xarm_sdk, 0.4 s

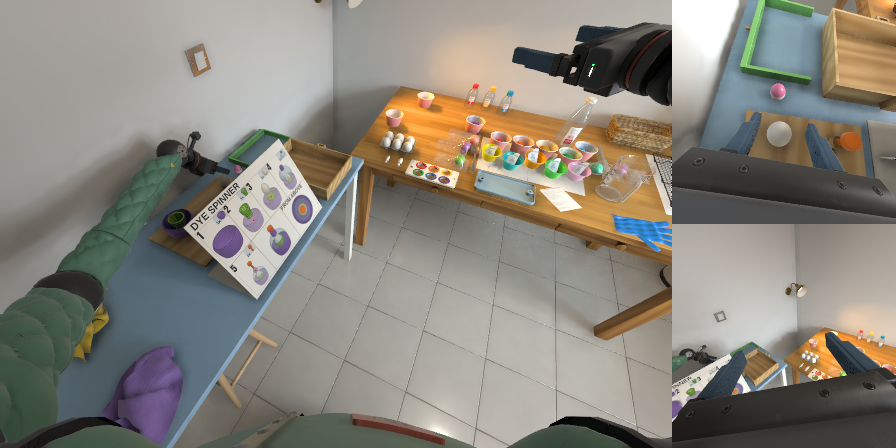R 635 -342 641, 93 32 -16, 34 -93 14, 110. L 1006 448 98, 57 -33 -75, -50 -87 0, 62. Base. Head 0 50. Camera 139 -2 802, 64 0 -77, 0 -100 0
right.set_servo_cartesian([635.4, -342.0, 641.3, 139.9, -77.7, 59.8])
right.set_gripper_position(850)
left.set_servo_cartesian([1005.7, 447.6, 97.6, 179.9, -41.4, -29.6])
left.set_gripper_position(476)
base.move(0.0, 0.0, 0.0)
head.move(-0.1, 49.8)

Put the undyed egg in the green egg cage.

right.set_servo_cartesian([635.3, -342.0, 641.5, 139.5, -77.7, 60.2])
left.set_servo_cartesian([1006.1, 446.6, 72.2, 179.9, -41.4, -29.6])
